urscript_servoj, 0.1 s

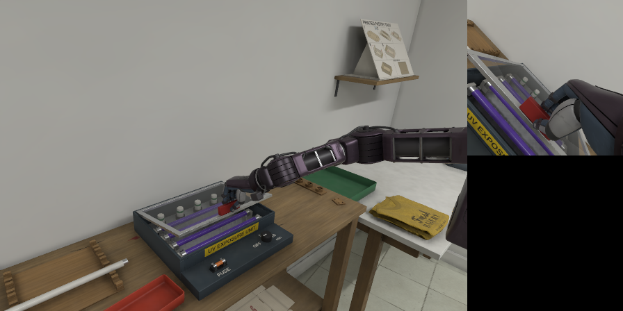R joints 76 -3 -94 74 25 -66 82, 582 177 144, 26 7 -96, 94 20 27, 6, tips 14 28 104, 18 49 106, 3 45 106, -11 43 103, -22 48 91. Torso joints 746. Base. Camera 40 663 591, 69 -62 -38, -66 -75 4
servoj([1.3192, -0.0606, -1.6429, 1.2829, 0.4356, -1.1570, 1.4237])
rq_move(235)
set_thumb([0.014, 0.028, 0.104])
set_index([0.018, 0.049, 0.106])
set_middle([0.003, 0.045, 0.106])
set_ring([-0.011, 0.043, 0.103])
set_little([-0.022, 0.048, 0.091])
set_torso([0.746])
set_base([0.000, 0.000, 0.0000])

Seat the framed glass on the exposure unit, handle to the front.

servoj([1.2168, -0.0573, -1.6578, 1.2931, 0.2230, -1.1565, 1.4933])
rq_move(255)
set_thumb([0.014, 0.065, 0.083])
set_index([0.015, 0.020, 0.090])
set_middle([0.005, 0.029, 0.095])
set_ring([-0.008, 0.031, 0.096])
set_base([0.000, 0.000, -0.0001])
